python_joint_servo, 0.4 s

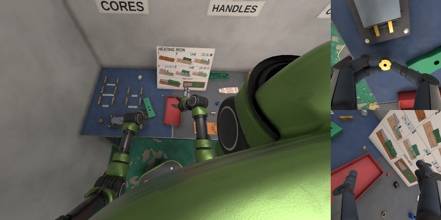R joints 28 -17 112 30 -78 18, 481 -351 151, 78 -25 -58, 20 -77 60, 126, tips 0 -75 146, 12 74 147, -12 74 147. L joints -34 8 75 14 -45 158, 473 -68 27, -1 2 -100, 64 -77 -2, 15, tips 0 17 129, 12 -16 131, -12 -15 130. Torso joints 750. Base. Head -28 63. Camera 88 -31 945, 39 -21 -89, -48 -88 0
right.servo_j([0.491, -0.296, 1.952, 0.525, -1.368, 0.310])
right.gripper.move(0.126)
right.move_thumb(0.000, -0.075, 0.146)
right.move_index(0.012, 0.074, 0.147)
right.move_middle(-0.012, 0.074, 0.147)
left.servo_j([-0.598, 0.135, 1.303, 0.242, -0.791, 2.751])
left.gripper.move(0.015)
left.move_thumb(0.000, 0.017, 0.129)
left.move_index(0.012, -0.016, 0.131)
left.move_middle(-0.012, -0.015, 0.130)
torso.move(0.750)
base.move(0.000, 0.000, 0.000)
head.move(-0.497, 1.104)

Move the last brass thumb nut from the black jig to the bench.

right.servo_j([0.491, -0.297, 1.952, 0.526, -1.368, 0.309])
left.servo_j([-0.598, 0.147, 1.236, 0.258, -0.735, 2.731])
left.gripper.move(0.000)
left.move_thumb(0.000, 0.014, 0.127)
left.move_index(0.012, -0.012, 0.129)
left.move_middle(-0.012, -0.010, 0.127)
